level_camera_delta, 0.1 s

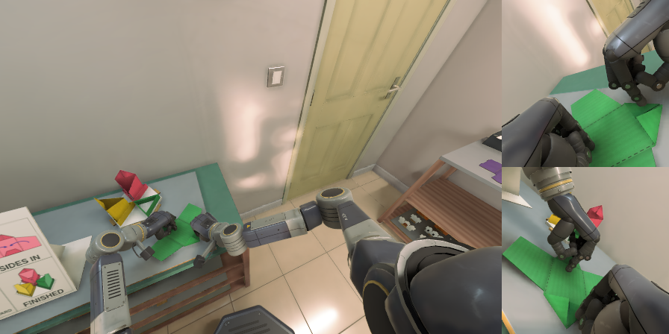R -205 649 299, -32 94 14, -72 -34 61, 0, tips 21 44 81, 18 44 123, 6 44 74, -10 40 66, -22 39 59. L -305 650 320, 16 97 20, -38 25 -89, 0, tips 21 -44 80, 17 -47 124, 6 -43 75, -10 -40 66, -22 -39 59. Base. Camera 675, 0 70 72, 100 0 0

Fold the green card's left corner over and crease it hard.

R501515500499500499500t500500500i501496498m500500500r500500501l500500500 L502505500499500500500t500500500i494492501m500500500r500500500l500500500 B500500500
